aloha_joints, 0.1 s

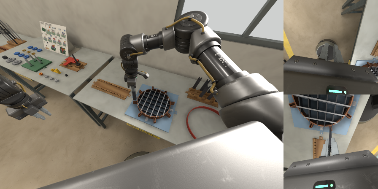R joints 100 7 -111 85 -71 11 95, 547 -75 189, -1 0 -100, -96 28 0, 6. L joints 113 55 -121 113 -74 7 1, 462 401 222, 0 0 -100, 59 -81 0, 18. Torso joints 785. Base. Head -15 53. Camera 122 -17 692, 58 -16 -80, -26 -97 0
[1.974, 0.963, -2.119, 1.973, -1.288, 0.128, 0.025, 0.16, 1.740, 0.124, -1.939, 1.492, -1.242, 0.199, 1.651, 0.05, 0.785, 0.000, 0.000, 0.000, -0.262, 0.925]

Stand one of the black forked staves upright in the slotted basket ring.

[1.974, 0.964, -2.119, 1.974, -1.288, 0.128, 0.024, 0.16, 1.722, 0.120, -1.944, 1.485, -1.233, 0.182, 1.650, 0.00, 0.785, 0.000, 0.000, 0.000, -0.262, 0.925]
